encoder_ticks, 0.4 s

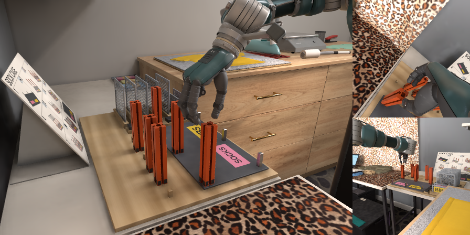R joints 75 22 -76 77 43 -73 59, 693 -24 192, 1 1 -100, 100 -5 1, 36, tips 14 21 124, 23 72 125, 6 72 125, -10 42 57, -22 41 51. Torso joints 667. Base. Camera 1011 380 401, -48 -79 -39, -85 52 -1
2902,2298,1181,2921,2539,1212,2720,36,14,21,124,23,72,125,6,72,125,-10,42,57,-22,41,51,667,0,0,2048

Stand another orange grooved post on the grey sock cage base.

2938,2266,1199,2723,2591,1273,2599,54,15,12,124,23,81,125,6,81,125,-10,39,64,-21,40,58,666,0,0,2048
